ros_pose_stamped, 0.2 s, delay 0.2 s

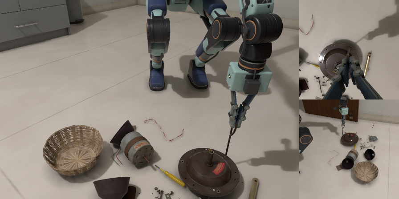R 597 46 211, -5 0 -100, 15 99 -1, 4. Camera 1139 -259 636, -85 7 -53, 8 100 0
pose: {position: {x: 0.5973, y: 0.0459, z: 0.2111}, orientation: {x: -0.077, y: -0.997, z: 0.002, w: 0.027}}
gripper: {position: 0.0041}

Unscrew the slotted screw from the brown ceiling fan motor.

pose: {position: {x: 0.5947, y: 0.0541, z: 0.2102}, orientation: {x: 0.342, y: -0.939, z: 0.012, w: 0.029}}
gripper: {position: 0.0000}
